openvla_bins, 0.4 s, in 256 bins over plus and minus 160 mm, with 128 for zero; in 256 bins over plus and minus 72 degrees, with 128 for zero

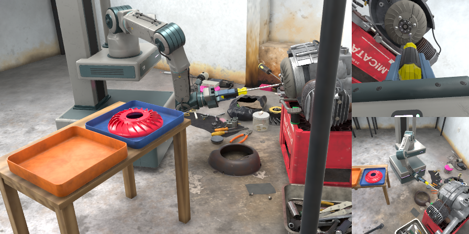R 247 -101 1618, 96 -17 -21, -27 -44 -86, 31. Base. Camera 952, -6 -91 -42

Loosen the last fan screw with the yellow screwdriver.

121 129 130 137 126 126 49 128 128 128
